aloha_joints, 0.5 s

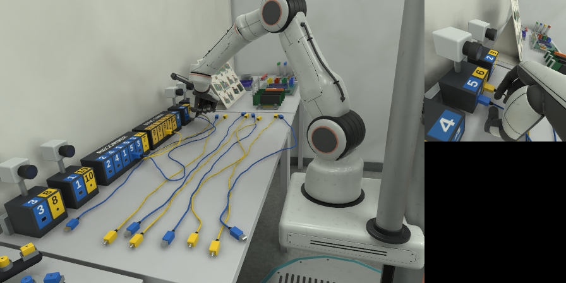R joints 27 22 101 -68 37 104, 650 -399 35, 37 -7 -93, -1 -100 8, 8, tips 25 46 155, 25 88 157, 9 62 106, -14 57 94, -30 56 83. Torso joints 344. Base. Camera 86 826 429, 35 -87 -36, -94 -34 -8
[0.479, 0.384, 1.755, -1.179, 0.651, 1.817, 0.06, 0.025, 0.046, 0.155, 0.025, 0.088, 0.157, 0.009, 0.062, 0.106, -0.014, 0.057, 0.094, -0.030, 0.056, 0.083, 0.344, 0.000, 0.000, 0.000]

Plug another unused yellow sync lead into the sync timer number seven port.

[0.449, 0.344, 1.711, -1.187, 0.921, 1.833, 0.05, 0.025, 0.046, 0.155, 0.025, 0.089, 0.156, 0.009, 0.061, 0.105, -0.014, 0.058, 0.093, -0.030, 0.055, 0.085, 0.344, 0.000, 0.000, 0.000]
